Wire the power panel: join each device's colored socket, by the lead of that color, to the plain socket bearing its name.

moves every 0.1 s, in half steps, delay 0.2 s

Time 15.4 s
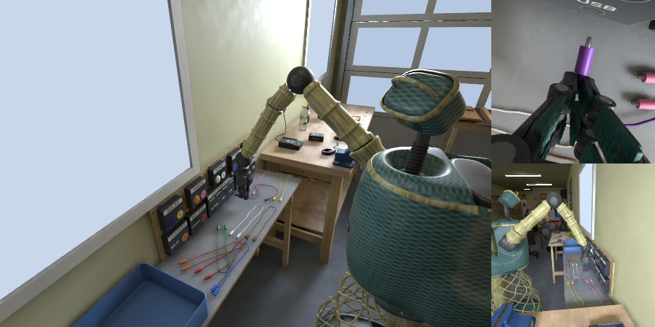C528 R493717564498600501552500585005e558559548

R484498504499502502500
R482500503
R485500502
R487498503
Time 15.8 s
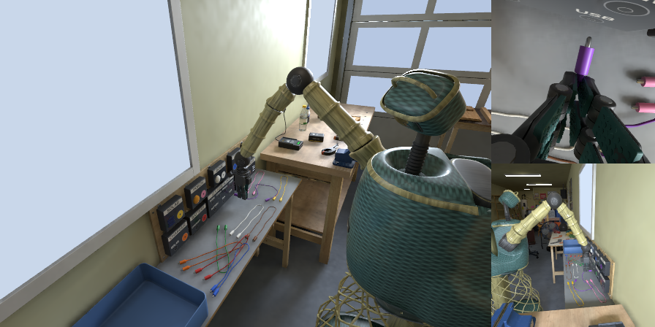C528 R491717565497600501553501585005e557559548

R489498503
R488500505
R488500505
R491500504
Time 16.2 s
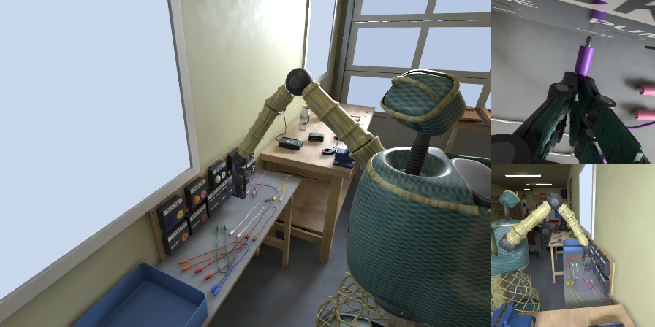C528 R488716565497600501553501585005e556561549

R491500504
hold
hold
hold
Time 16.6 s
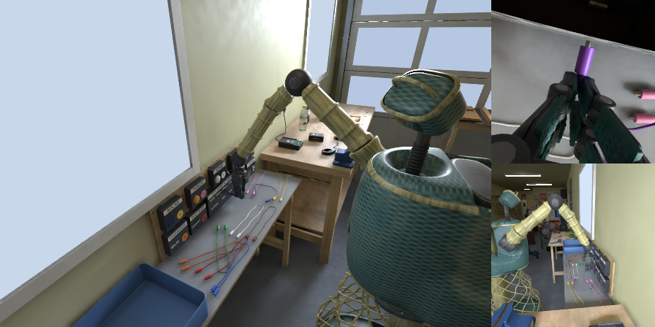C528 R487716566497600501553501585005e556562549

hold
R491500504501500502500
R486500506503500503500
R483500508503500505500
hold
R488498507
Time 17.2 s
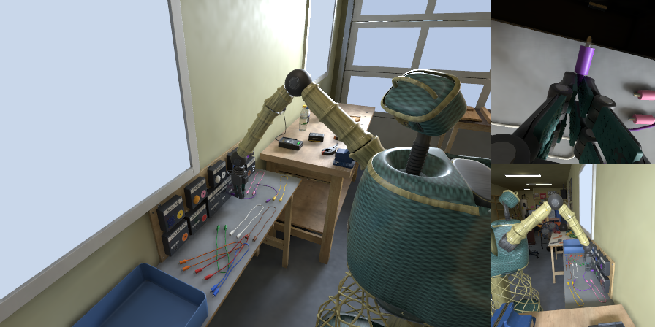C528 R486717566497600501553500585005e555562549

hold
hold
R488498505503500505500
R486498506
